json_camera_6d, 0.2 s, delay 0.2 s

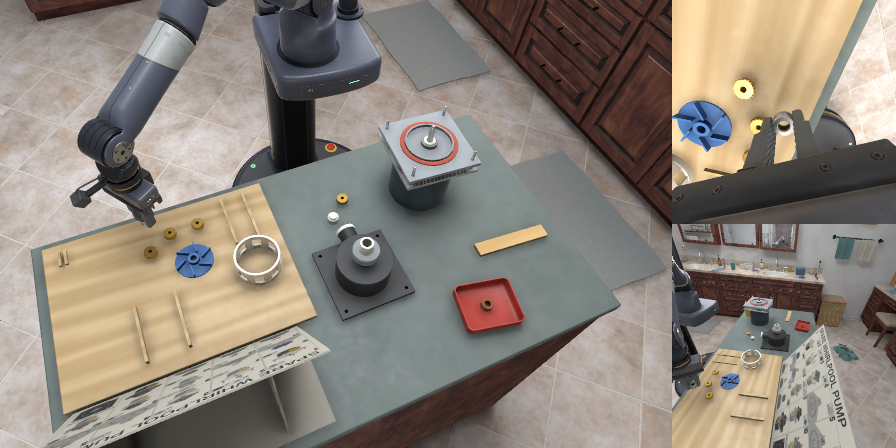R -397 -14 1029, -3 55 83, -85 -45 27, 22. Base. Camera 1782, 3 -55 -83
{"arm": {"position": [-0.397, -0.014, 1.029], "rotation": [-0.526, 0.698, -0.487, -0.850, -0.454, 0.268], "gripper": 0.022}, "base": [0.000, 0.000, 0.000]}

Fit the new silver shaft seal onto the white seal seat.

{"arm": {"position": [-0.295, -0.029, 0.978], "rotation": [-0.372, 0.767, -0.522, -0.928, -0.327, 0.180], "gripper": 0.000}, "base": [0.000, 0.000, 0.000]}
